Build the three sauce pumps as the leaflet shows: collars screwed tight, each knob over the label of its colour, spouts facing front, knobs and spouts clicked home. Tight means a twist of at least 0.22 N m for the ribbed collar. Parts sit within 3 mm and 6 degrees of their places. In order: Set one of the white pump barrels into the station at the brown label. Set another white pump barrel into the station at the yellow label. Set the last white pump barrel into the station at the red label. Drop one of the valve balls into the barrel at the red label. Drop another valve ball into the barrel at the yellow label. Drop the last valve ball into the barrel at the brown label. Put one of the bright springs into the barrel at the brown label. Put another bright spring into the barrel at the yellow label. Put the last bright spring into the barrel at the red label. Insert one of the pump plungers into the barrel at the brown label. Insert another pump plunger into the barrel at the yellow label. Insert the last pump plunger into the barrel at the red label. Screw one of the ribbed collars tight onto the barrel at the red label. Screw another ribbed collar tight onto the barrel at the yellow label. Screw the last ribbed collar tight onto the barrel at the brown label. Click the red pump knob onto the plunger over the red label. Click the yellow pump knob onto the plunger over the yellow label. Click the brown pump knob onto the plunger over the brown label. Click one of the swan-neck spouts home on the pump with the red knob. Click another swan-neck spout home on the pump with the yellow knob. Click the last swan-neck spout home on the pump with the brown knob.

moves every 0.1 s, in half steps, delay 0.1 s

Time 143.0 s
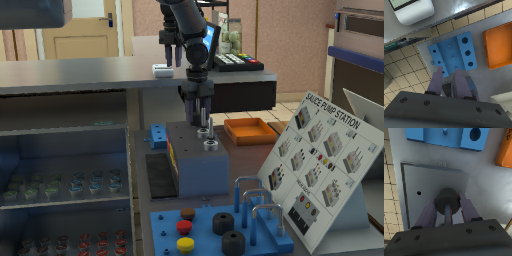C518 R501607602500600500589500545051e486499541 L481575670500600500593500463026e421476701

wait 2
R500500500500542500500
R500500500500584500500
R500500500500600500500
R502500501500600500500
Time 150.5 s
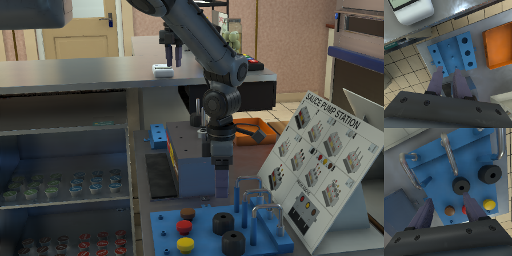C518 R513621494499600500500500400067e481501451 L481575670500600500593500463026e421475701

R504534466500482500500
R503516484501490498500e492514493
hold
R501500498
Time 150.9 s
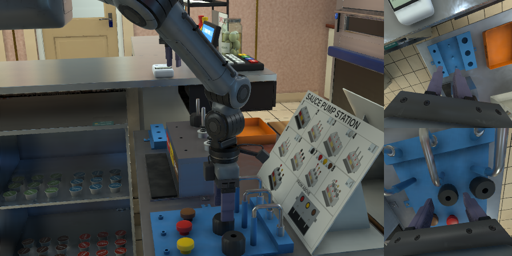C518 R514629485500600500515500401067e478505449 L481575670500600500593500463026e421475701

hold
hold
hold
R499518502
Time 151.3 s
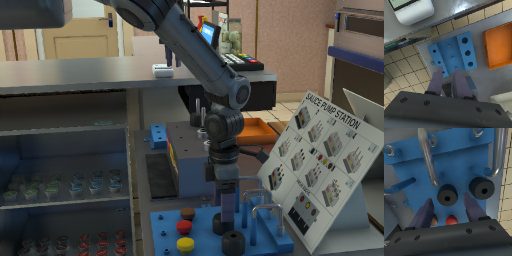C518 R514629485500600500515500401067e478505449 L481575670500600500593500463026e421475701

R499534504
R497538503
R499532502
R500518500
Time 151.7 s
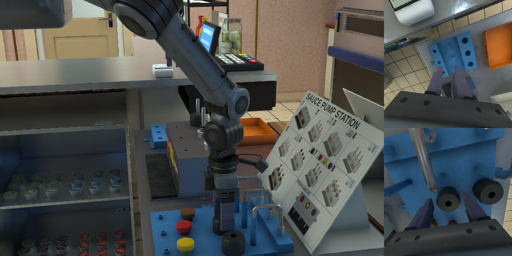C518 R514636486500600500515500401067e479509451 L481575670500600500593500463026e421475701

hold
hold
R500500500500500500481
R500500500
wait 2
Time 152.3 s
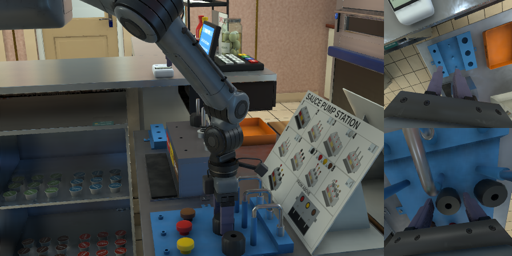C518 R514637486500600500515500401067e479510452 L481575670500600500593500463026e421475701

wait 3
R500500500500500500496
hold
hold
R499482502
R500462506500498500500
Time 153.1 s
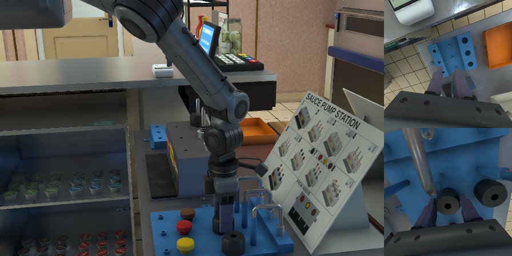C518 R514637486500600500515500401051e479510452 L481575670500600500593500463026e421475701

R501442519500486500500
R499426533500470500500
R499418546499462502500e514448502
R497416551499460502500
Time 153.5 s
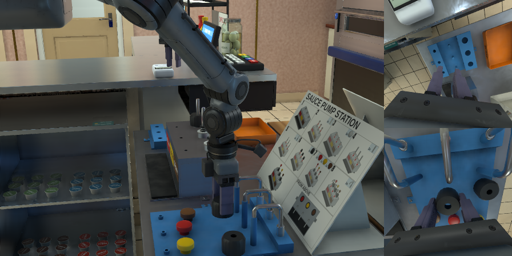C518 R514625490501600500526500403051e479503449 L481575670500600500593500463026e421475701

R498418558500458500500
R496422562500454500500
R497430568499446502500
R497434574499436502500
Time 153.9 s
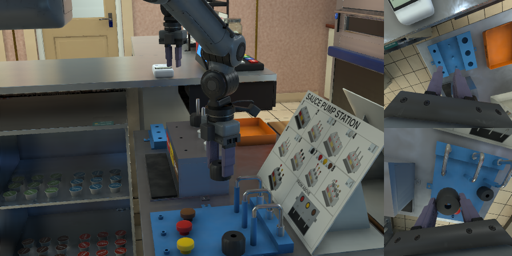C518 R513607502501600500556500417051e482493451 L481575670500600500593500463026e421475701

R498436579500430500500
R497438580500430500500e530454555
R497442582500432500500
R495444586500432500500
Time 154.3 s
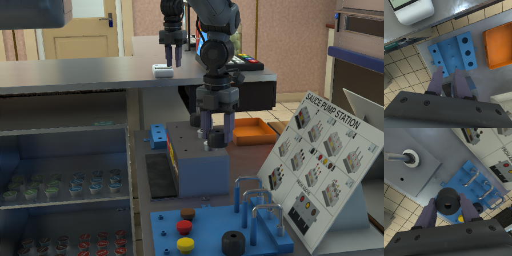C518 R512593519500600500589500455051e488484461 L481575670500600500593500463026e421475701

R495452588499430502500
R495464588499430502500
R497476587500430500500
R497484587501428498500
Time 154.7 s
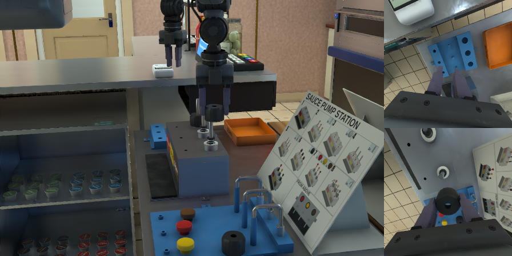C518 R511582538499600500600501507051e494477477 L481575670500600500593500463026e421475701

R495492588500428500500
R495496588502428501500e507486590
R497498587502430501500
R497496580500434500500
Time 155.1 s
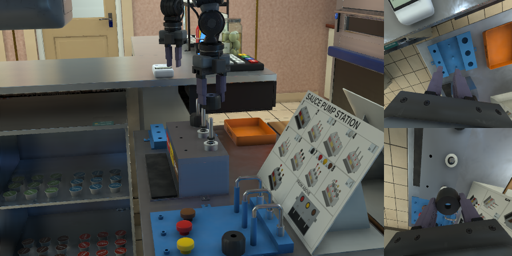C518 R510580557500600500582500558051e496474495 L481575670500600500593500463026e421475701

R495498565500446500500
R499498548500460500500
R500500523500480500500
hold
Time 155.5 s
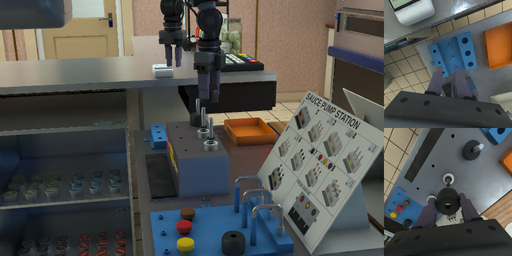C518 R510580572500600499551501586051e496472510 L481575670500600500593500463026e421475701

R500500500
R500500500502500501500
hold
hold
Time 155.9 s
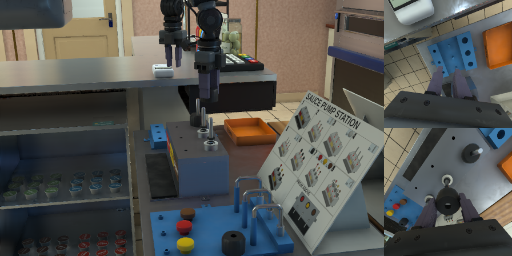C518 R510580573500600500549500587051e496472511 L481575670500600500593500463026e421475701

R490510505
R480524511
R478540510
R485546508
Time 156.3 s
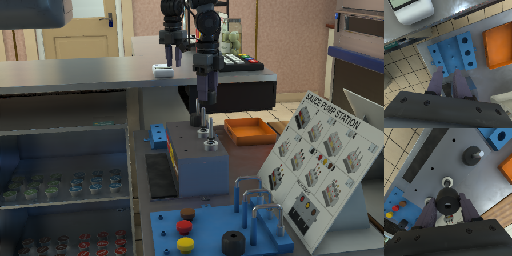C518 R508582574499600500549500587051e496474512 L481575670500600500593500463026e421475701

R493546504
R498542501
R500536500
R500534500
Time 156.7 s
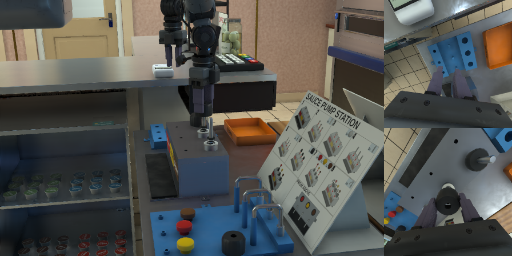C518 R506592575499600500549500587051e496480515 L481575670500600500593500463026e421475701

R502542501
R500550500
R499542502
R500530500
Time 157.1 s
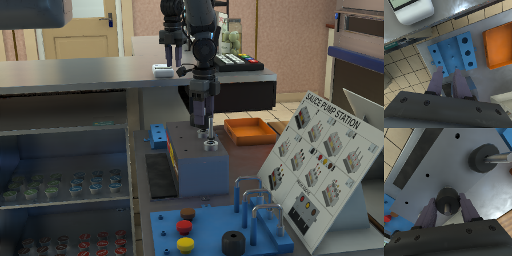C518 R506602575499600500549500587051e496487517 L481575670500600500593500463026e421475701

R500514500
R501504502
hold
hold
R500504500
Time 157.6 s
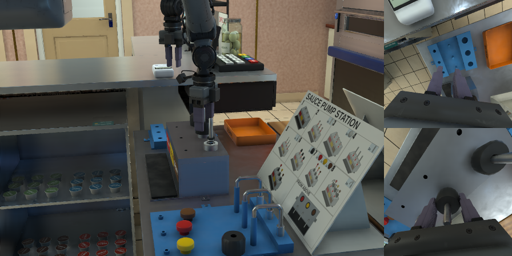C518 R506605575499600500549501587051e495489518 L481575670500600500593500463026e421475701

R500504500501506498500
R500504500501544498500
R500504500502586501500
R500504500502604501500
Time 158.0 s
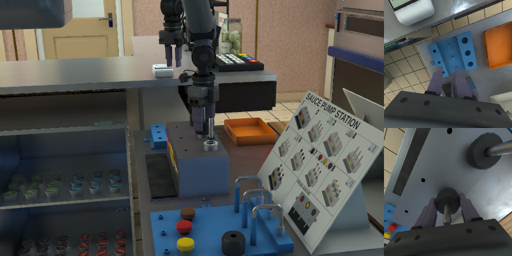C518 R506605575500600500567500574050e496491517 L481575670500600500593500463026e421475701

R500504500500608500500
R500504500500608500500
R500504500500608500500
R502504501500608500500
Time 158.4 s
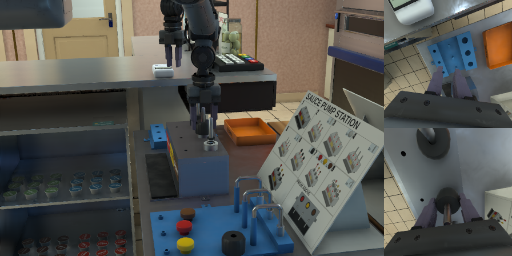C518 R505606575500600500600500503050e496498513 L481575670500600500593500463026e421475701

R502504501500608500500
R502504501500608500500
R502504501500610500500
R502504501500610500500
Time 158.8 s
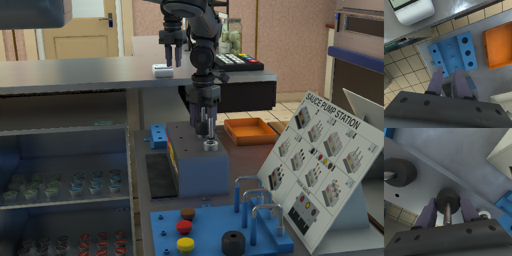C518 R505606575500600500571500430050e495505510 L481575670500600500593500463026e421475701

R502504501500608500500e495520494
R502504499500608500500e499504502
R502504499500608500500
R502504499500608500500e499504502
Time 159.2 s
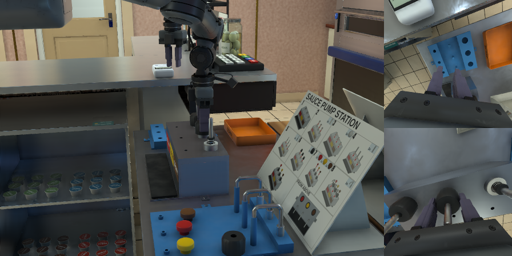C518 R505606575500600500498500400050e494509508 L481575670500600500593500463026e421475701

R502504499500608500500e503492505
R502504499500610500500e500502500
R502504499500610500500e500502500
R502504499500608500500
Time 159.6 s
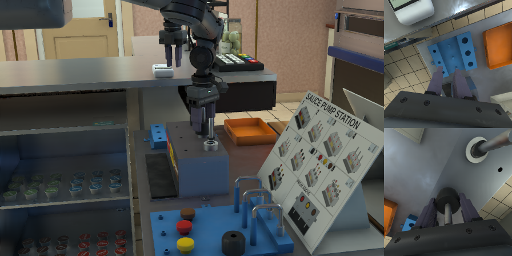C518 R505606575500600500426500433050e494510508 L481575670500600500593500463026e421475701

R503504497500608500500e499504502
R503504497500608500500e501496502
R501504496500608500500e501496502
R501504496500608500500e499504502
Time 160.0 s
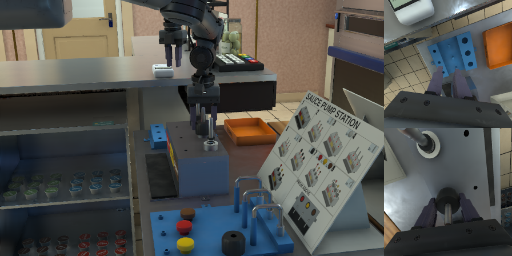C518 R505606575500600500400500507050e494510508 L481575670500600500593500463026e421475701

R501504498499608502500e499504502
R501504498499608502500e500500500
R501504498500602500500e500502500
R501504498500576500500
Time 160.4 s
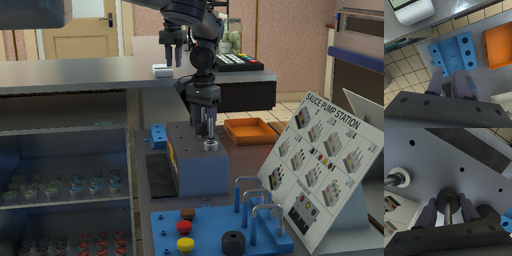C518 R506606575500600500436500577050e494510509 L481575670500600500593500463026e421475701

R501504498500544500510
R501504498500520500509
hold
hold
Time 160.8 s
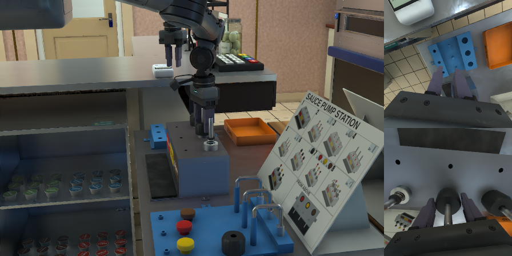C518 R506606575500600500461500592060e494511508 L481575670500600500593500463026e421475701

R500500500500494500500
R500500500500458500500
R500498500500418500500e506474508
R500498500500402500500
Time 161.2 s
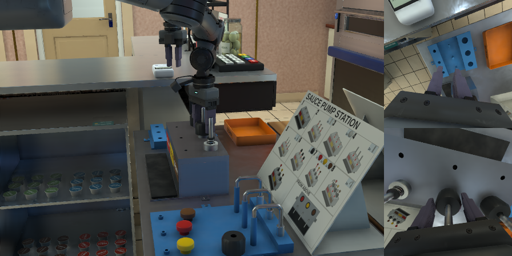C518 R506607575500600500442500581059e494511508 L481575670500600500593500463026e421475701

R500498500500400500500
R499500502500398500500e505468510
R500500500500398500500
R500500500500400500500
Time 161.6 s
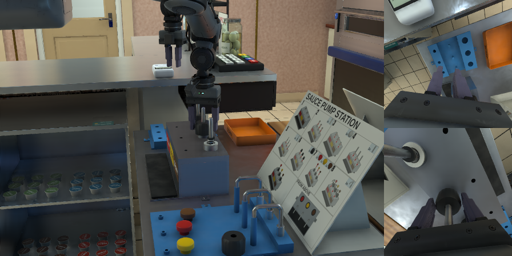C518 R506607575500600500402500517059e495504511 L481575670500600500593500463026e421475701

R500500500500400500500
R500498500500398500500e503462520
R500498500500398500500
R500500500500398500500
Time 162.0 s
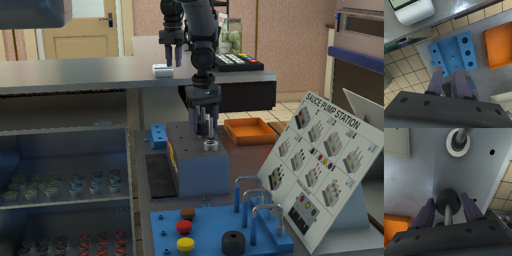C518 R506606575500600500417500444059e496497514 L481574670500600500593500463026e421475701

R500500500500400500500
R500498500500400500500
R500500500500398500500
R500500500500398500500e496480513
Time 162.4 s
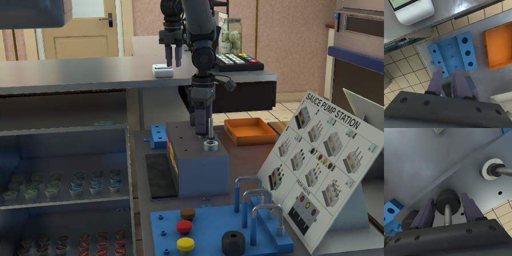C518 R506606575500600500479500402059e496491518 L481575670500600500593500463026e421475701

R500500500500400500500e499496502 Le500500500
R500500500500400500500e501506496
R500500500500398500500
R500500500500398500500e500496500 Le500498500
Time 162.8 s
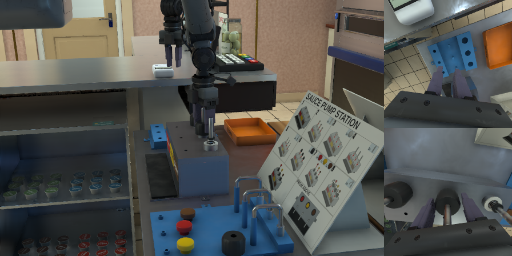C518 R506606575500600500553500415059e495489519 L481575670500600500593500463026e421475701

R500500500500398500500e502504494 Le500496500
R501500498500400500500e501502496 Le500498500
R500498500500400500500e500498500
R499500502500398500500e501500502
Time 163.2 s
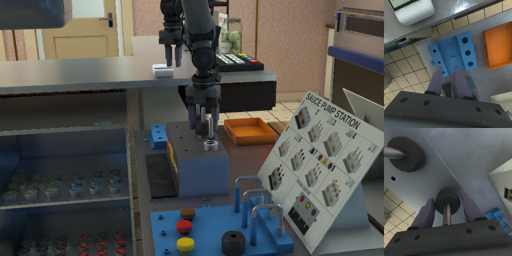C518 R506606575500600500597500476059e495488519 L481575670500600500593500463026e421475701

R500500500500404500500e501498502
R500500500500430500500e500500500
R502500501500460500500e502510494
R500502500499482502500
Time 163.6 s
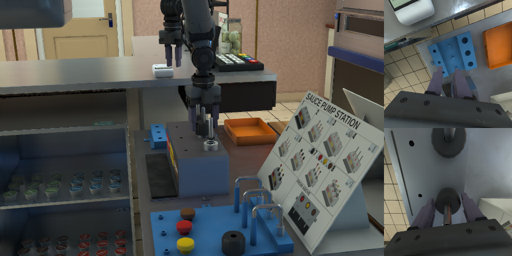C518 R506606575500600500593500537059e495488519 L481574670500600500593500463026e422475701

hold
hold
R502498501500500500488
R500500500
R500500500
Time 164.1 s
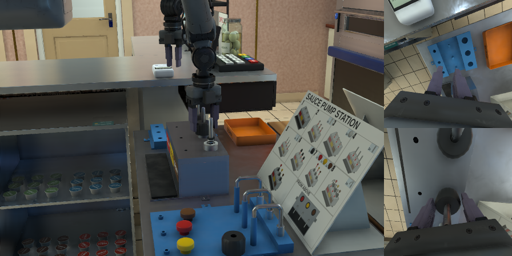C518 R506606575500600500591501541059e495489519 L481575670500600500593500463026e421475701

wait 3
R500500500501500498496
hold
hold
R500500500500544500500
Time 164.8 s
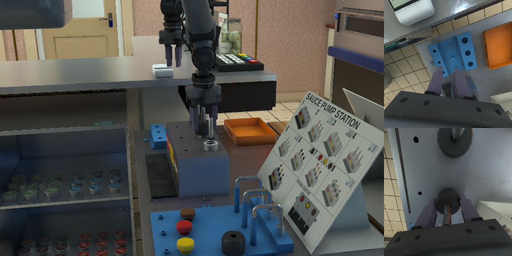C518 R505606575500600499591500541051e495489519 L481575670500600500593500463026e422475701

R500500500500586500500
R502500501501600498500
R502500501500602500500
R502500501500602500500
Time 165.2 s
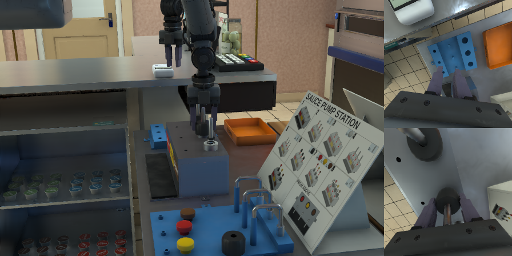C518 R505606575500600499600500491051e496494516 L481575670500600500593500463026e421475701

R502500501501600498500
R502500501501602498500
R502500501500602500500
R502500501500602500500e497526491
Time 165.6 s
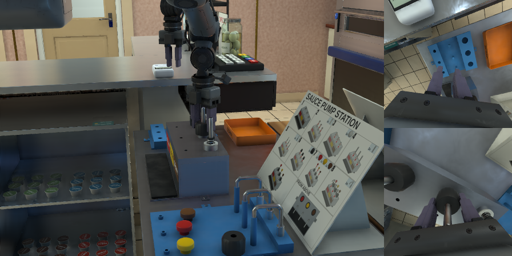C518 R505606575500600500565500424051e495501512 L481575670500600500593500463026e421475701

R502500501500600500500
R502500499500600500500
R502500499500602500500
R502500499500602500500e495520494
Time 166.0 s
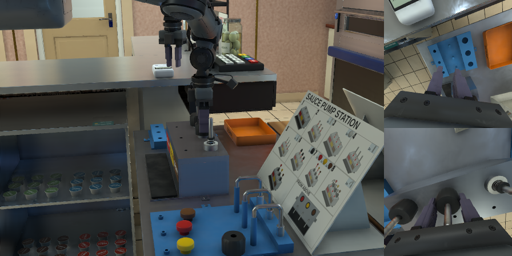C518 R505606575500600500494500400051e494507509 L481575670500600500593500463026e421475701

R502500499500602500500e499506498
R502500499500602500500e500502500
R502500499498600499500e500498500
R503500497498600499500e499502502
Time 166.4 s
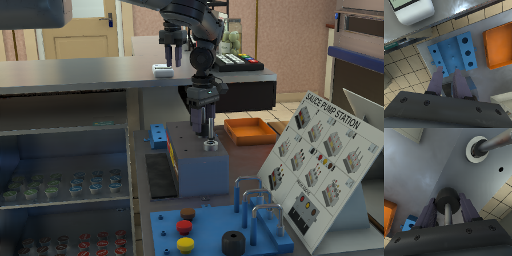C518 R505607575500600500426500433051e494510509 L481575670500600500593500463026e421475701

R503500497500602500500e501500498
R503500497500602500500e502494501
R501500496498602499500e501496504
R501500496498600499500e499500502
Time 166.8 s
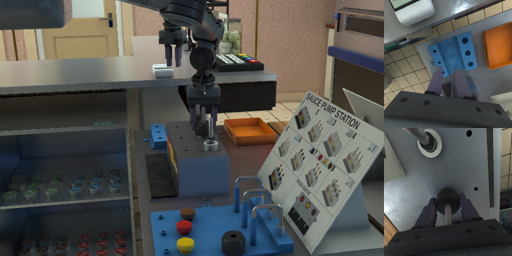C518 R505607575500600500400500503051e494510509 L481575670500600500593500463026e421475701

R501500496500600500500e500502500
R501502498500602500500e500500500
R501500498500596500500e500500500
R501500498500570500500
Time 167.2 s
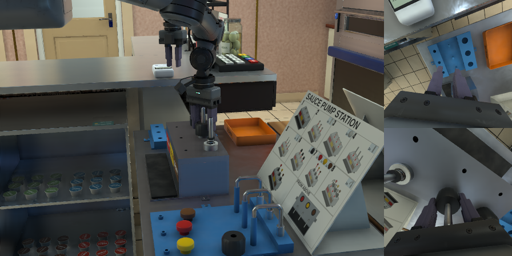C518 R506607575500600500431500572050e494510509 L481575670500600500593500463026e422475701

R501500498500540500510
R499500498500518500509
hold
hold
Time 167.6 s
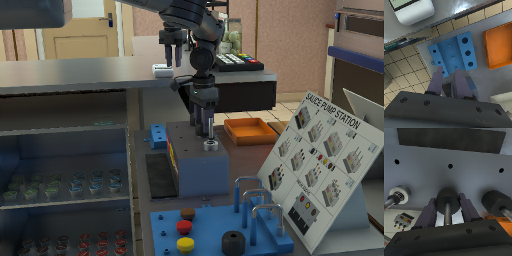C518 R506607575500600500461500592050e493512508 L481575670500600500593500463026e422475701

hold
hold
R499500502500494500500
R500500500500458500500
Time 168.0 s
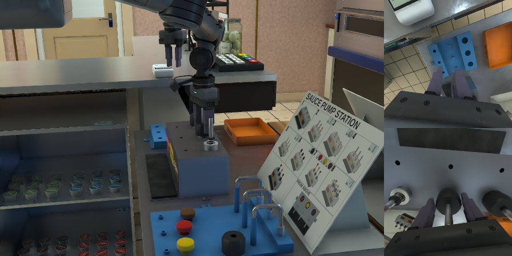C518 R506607575500600500461500592059e493512508 L481575670500600500593500463026e422475701

R500500500500418500500e507476506
R500500500500402500500
R502500501500400500500
R499500502500398500500e506468514
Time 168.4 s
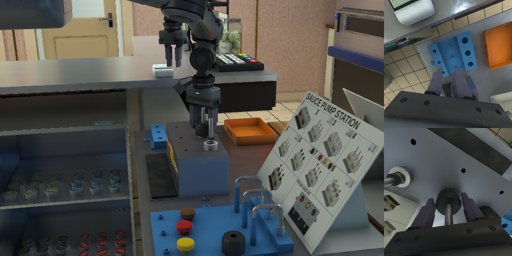C518 R506607575500600500421500561059e494508509 L481575670500600500593500463026e422475701

R499500502500398500500
R500498500500398500500
R501500498500398500500
R500500500500400500500e503466520
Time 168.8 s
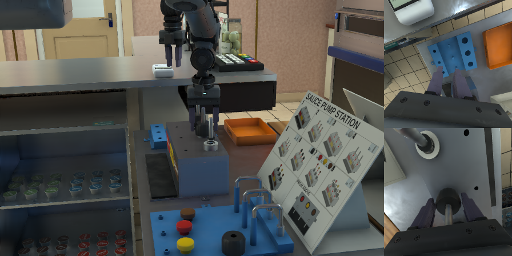C518 R506607575500600500401500489059e495501512 L481575670500600500593500463026e421475701

R500500500500400500500
R500498500500398500500
R500500500500398500500
R500500500500400500500e497464524
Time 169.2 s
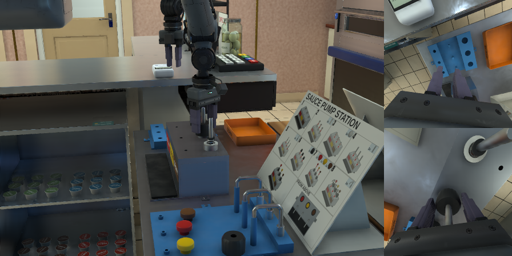C518 R506607575500600500437500423059e496494516 L481575670500600500593500463026e421475701

R500500500500400500500
R502498501500398500500e499486510
R500500500500398500500e501504498
R498500499500400500500e501506496
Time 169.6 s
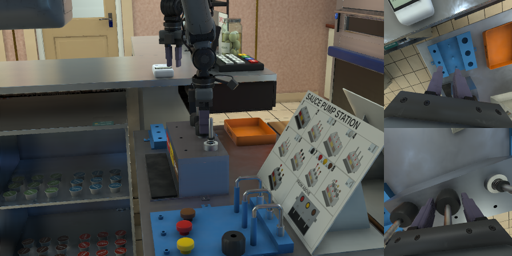C518 R506607575500600500509500400059e495489520 L481575670500600500593500463026e421475701

R502498501500400500500e500496500 Le502496499
R500502500500398500500e500498500 Le500498500
R498500499500398500500e500500500 Le500504500
R500500500500400500500e501500498 Le499506502
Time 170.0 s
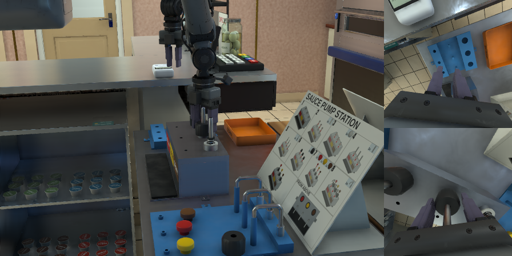C518 R506607575500600500576500434059e495489520 L481575670500600500593500463026e422474700

R500500500500400500500e501502498
R500500500500398500500e500498500 Le498504501
R500500500499402502500e499496502 Le500500500
R502498501500430500500e500500500 Le502498499
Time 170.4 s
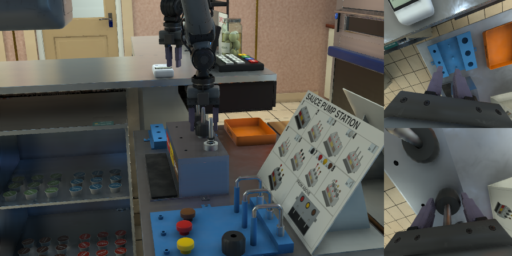C518 R505607575500600500600500505059e495489519 L481575670500600500593500464026e421476701

R500500500500460500500e501506496
R500500500500482500500
hold
R500500500
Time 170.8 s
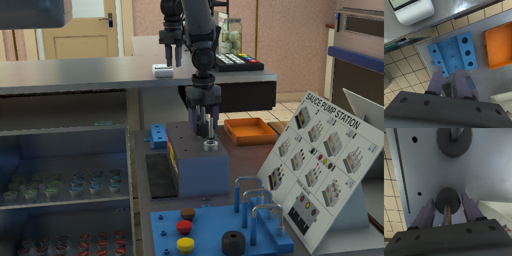C518 R506607575500600500591500541059e495489519 L481575670500600500593500463026e421476701

R500500500500500500488
hold
R500500500
hold
hold
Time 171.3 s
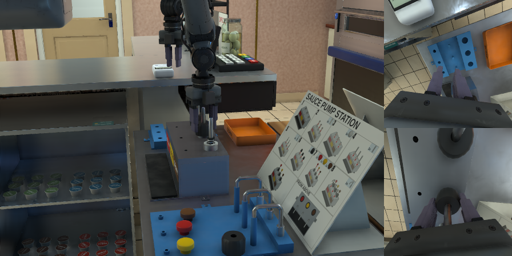C518 R505607575500600500591500541051e495489519 L481575670500600500593500463026e421476701

hold
R500500500500544500495
R500500500500586500500
R502500501500600500500
R502500501500602500500
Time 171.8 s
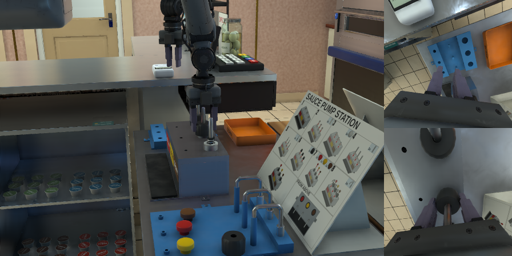C518 R505607575500600499599500510051e496492517 L481575670500600500593500463026e421476701

R502500501500602500500
R502500501500600500500
R502500501500600500500
R502500501500602500500
